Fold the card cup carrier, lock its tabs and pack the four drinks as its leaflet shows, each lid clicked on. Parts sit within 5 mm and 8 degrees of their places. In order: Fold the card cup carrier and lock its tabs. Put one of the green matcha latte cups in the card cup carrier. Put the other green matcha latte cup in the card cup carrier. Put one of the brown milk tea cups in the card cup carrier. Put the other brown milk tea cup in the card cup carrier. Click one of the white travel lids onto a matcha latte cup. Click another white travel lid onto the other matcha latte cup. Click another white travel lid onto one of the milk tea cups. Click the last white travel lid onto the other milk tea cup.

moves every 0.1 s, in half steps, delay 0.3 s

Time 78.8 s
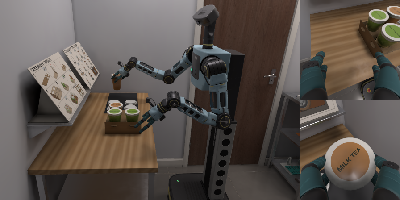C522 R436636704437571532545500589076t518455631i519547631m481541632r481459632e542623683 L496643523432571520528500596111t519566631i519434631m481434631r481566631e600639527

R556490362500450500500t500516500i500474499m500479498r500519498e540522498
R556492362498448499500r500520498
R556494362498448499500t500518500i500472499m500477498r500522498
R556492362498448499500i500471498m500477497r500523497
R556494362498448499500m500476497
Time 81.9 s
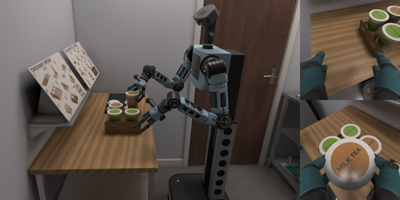C522 R477637599454571447425500566077t518454631i519547631m481542632r481459632e555635670 L496643522432571520528500596111t519566631i519434631m481434631r481566631e600639527

R505564503
R503548502
R503528502
R503514502
hold
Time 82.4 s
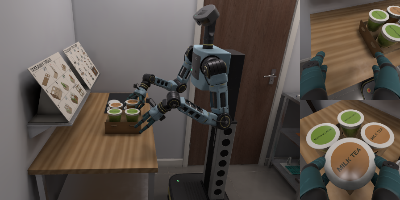C522 R476653599454571447425500566077t518454631i519547631m481542632r481459632e561637671 L496643522432571520528500596111t519566631i519434631m481434631r481566631e600639527

hold
hold
hold
R502498501t500510500i500484500m500487499r500513499
R502496501t500499500i500501500m500501500r500500501
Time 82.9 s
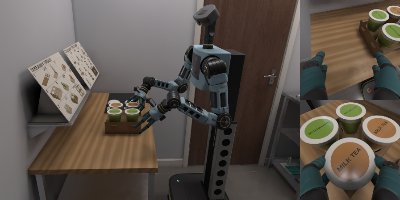C522 R477656599454571447425500566078t518454631i519548631m481542632r481458632e562637671 L496643522432571520528500596111t519566631i519434631m481434631r481566631e600639527

Rt500498500i500502500m500502500r500498500
R502494504t500496500i500503500m500504500r500496500
R504492505t500491500i500508500m500511500r500489499
R508488507t500481500i500518500m500522499r500477499
R518472517t501482499i500518499m500519499r500480499e502498520
R527452529t501491500i500509500
R537430544t501500500i500501500r500496499
R542416556
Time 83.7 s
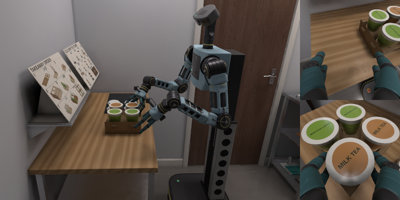C522 R477655599454571447425500566109t518437631i519562632m481558632r481442633e562637671 L496643522432571520528500596111t519566631i519434631m481434631r481566631e600639527

R532416573500504500500i500498500
R512424592500506500500
R480444608500512500500
R452462620500516500500
R435486626500518500500
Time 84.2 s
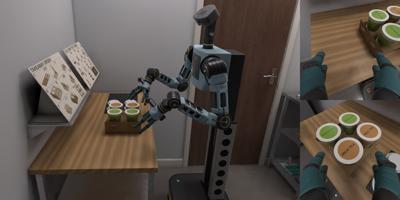C522 R483642609453571448425499567112t519434631i519566631m481566631r481434631e564637678 L496643522432571520528500596111t519566631i519434631m481434631r481566631e600639527

R430506626500518500500
R437542609500518500500
R450578591500516500500
R466610564
R479624541
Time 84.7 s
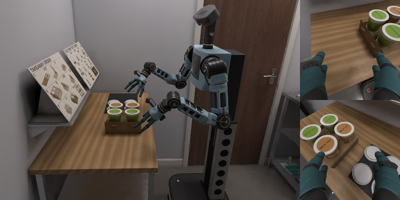C522 R474637629449571452431500573112t519434631i519566631m481566631r481434631e563633686 L496643523432571520528500596111t519566631i519434631m481434631r481566631e600639527

R492618523
R499598511
R502566504501502503500
hold
hold
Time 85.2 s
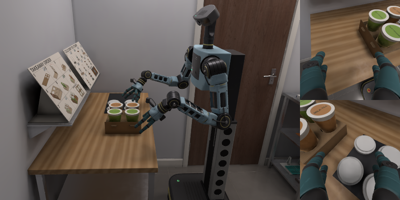C522 R466657642446571455436501577112t519434631i519566631m481566631r481434631e568634688 L496643523432571520528500596111t519566631i519434631m481434631r481566631e600639527

hold
hold
hold
hold
hold
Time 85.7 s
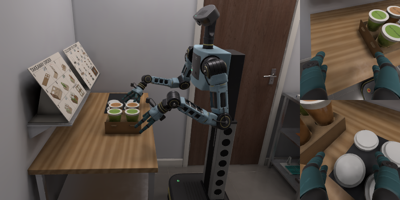C522 R467663643445570455437500578112t519434631i519566631m481566631r481434631e570635687 L496643523432571520528500596111t519566631i519434631m481434631r481566631e600639527

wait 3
R501516498
R500532496
R501542494
R502540497
R504528498
R503516499
hold
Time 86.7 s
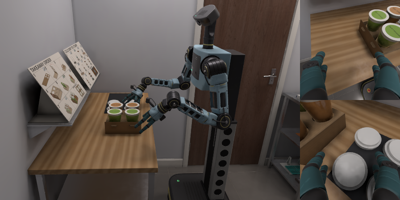C522 R466667642445571455437500578112t519434631i519566631m481566631r481434631e571635686 L496643523432571520528500596111t519566631i519434631m481434631r481566631e600639527

hold
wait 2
Rt499513500i500488500m500488500r500512500
hold
Rt500512500i500489500m500489500
Rt500511500i500490499m500490499r500509499
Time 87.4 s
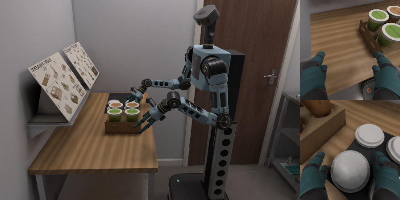C522 R467671642445571455437500578112t519434631i519566631m481566631r481434631e571636685 L496643523432571520528500596111t519566631i519434631m481434631r481566631e600639527

Rt500510500i500489500m500502500r500497500
Rt500505500i500490500m500503500r500497500
Rt500504500i500495500
Rt500503500i500497500m500494501r500506501
Rt500514499i500480499m500475502r500525502
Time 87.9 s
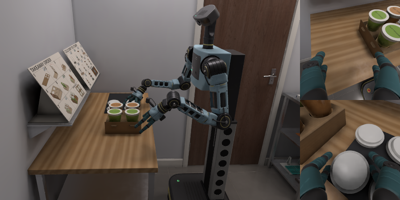C522 R467671642445571455437500578080t519453631i519549631m481555631r481444631e571636685 L496643523432571520528500596111t519566631i519434631m481434631r481566631e600639527

Rt500501500i500499500m500490500r500510500
Rt500507500i500489499m500487502r500513502
Rt500493500i500508499m500488499r500513499
R502486501t500495500i500507500m500485500r500515500
R502462501i500508500m500483499r500517499
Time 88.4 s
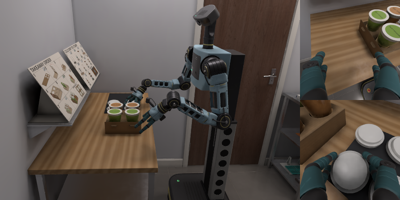C522 R467671642445571455437500578055t518464631i519535631m481554632r481445631e571636685 L496643523432571520528500596111t519566631i519434631m481434631r481566631e600639527

R501430498m500481500r500519500
R500402496m500479500r500521500
R500382491m500477500r500523500
R499370486500498500500m500475500r500525500
R497372468500496500500m500473499r500527499
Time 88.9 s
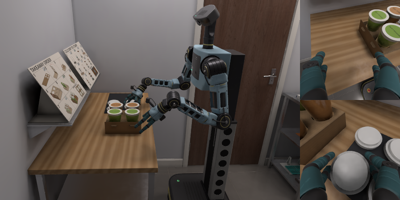C522 R467667642445570455437500578069t518457631i519542631m481554630r481446630e571635686 L496643523432571520528500596111t519566631i519434631m481434631r481566631e600639527

R495380444500494500500m500470499r500529499
R495404416498492499500m500468499r500531499
R494434390498490499500m500466498r500532498
R492464373500488500500m500464498r500534498
R491486363500488500500m500462497r500536497
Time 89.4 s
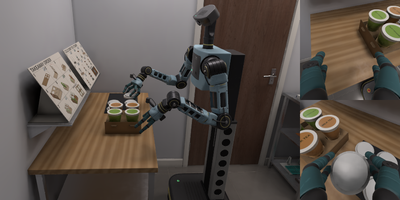C522 R466644638445571455436500577069t518457631i519543631m481554629r481447629e563633686 L496643523432571520528500596111t519566631i519434631m481434631r481566631e600639527

R493498360500488500500m500461497r500538497
R494506358500488500500m500459496r500540496
R493508360499488502500m500457495r500542496e458488425
R493508363499488502500m500455495r500543495
R493508376499488502500m500453494r500545495
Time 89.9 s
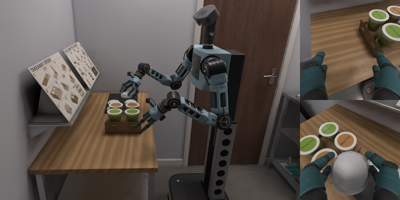C522 R464636614449571451431500572069t518457631i519543631m481554629r481447630e551632675 L496643522432571520528500596111t519566631i519434631m481434631r481566631e600639527

R496506399m500451493r500547494
R498504427499494502500m500450493r500549493
R500502459m500449492r500550492
Rr500551492
Rm500449492
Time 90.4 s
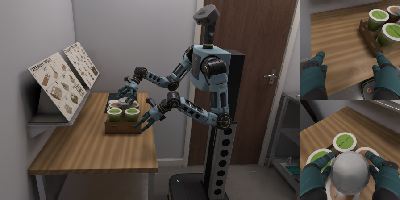C522 R462638589453571448426500567069t518457631i519543631m481553630r481447630e543630660 L496643522432571520528500596111t519566631i519434631m481434631r481566631e600639527

hold
hold
hold
hold
hold
hold
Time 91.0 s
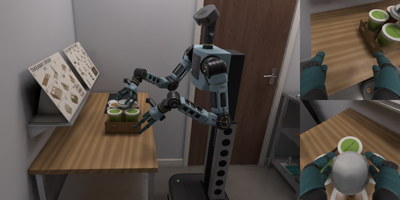C522 R462638583453571447425500566069t518457631i519543631m481553630r481447630e543629657 L496643522432571520528500596111t519566631i519434631m481434631r481566631e600639527

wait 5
R489504487
R475508472
R460512454
R452516443
R450516439
R450514442
R461510452
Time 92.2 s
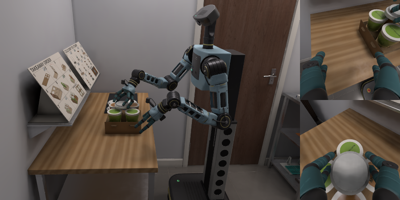C522 R458640579453571447425500566069t518457631i519543631m481553630r481447630e540627654 L496643522432571520528500596111t519566631i519434631m481434631r481566631e600639527

R470508464
R482506478
R492504491
R498504499
R501506503
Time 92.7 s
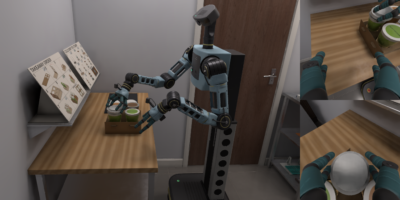C522 R449643569454571447425500566069t518457631i519543631m481553630r481447630e534620645 L496643522432571520528500596111t519566631i519434631m481434631r481566631e600639527

R501510503
R502510501
R502508501
hold
hold
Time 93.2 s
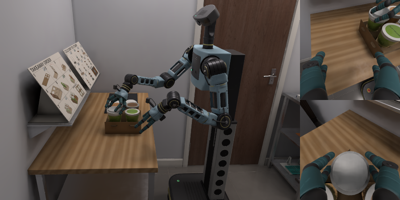C522 R448644568453571447425500566069t518457631i519543631m481553630r481447630e534619643 L496643522432571520528500596111t519566631i519434631m481434631r481566631e600639527

hold
R502504501
R502510501
R502512501r500551492
R502516501
R500516500
R500516500
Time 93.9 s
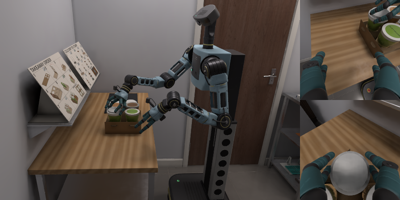C522 R448645568453571447425500566069t518457631i519543631m481553630r481447630e534619643 L496643522432571520528500596111t519566631i519434631m481434631r481566631e600639527

R500516500
hold
R500514500
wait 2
R502508501t500486500i500514500m500460500r500540500
R502504501t500477500i500523500m500470508r500529508
R501502503m500474509r500525509
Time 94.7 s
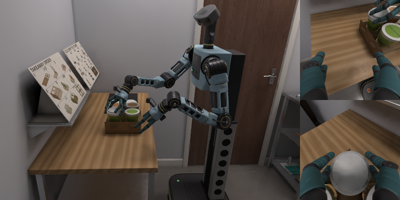C522 R448646568453571447425499566069t518457631i519543631m481553630r481447630e534619643 L496643523432571520528500596111t519566631i519434631m481434631r481566631e600639527

R501502503m500477507r500521507
R502502501m500478505r500518504
R503504502m500480504r500517504
Rm500483503r500515503
R503504502m500485503r500513503
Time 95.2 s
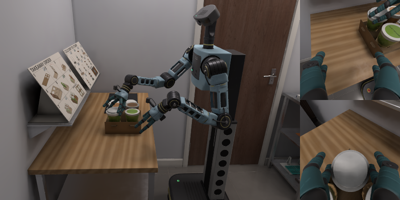C522 R449645568453571447425500566112t518434631i519565631m481555635r481445636e534619643 L496643523432571520528500596111t519566631i519434631m481434631r481566631e600639527

R502502501m500488502r500511502
R503502502m500490502r500509501
R503500502m500491501r500506500
R503496502m500493501r500504500
R507474508m500495500r500502499
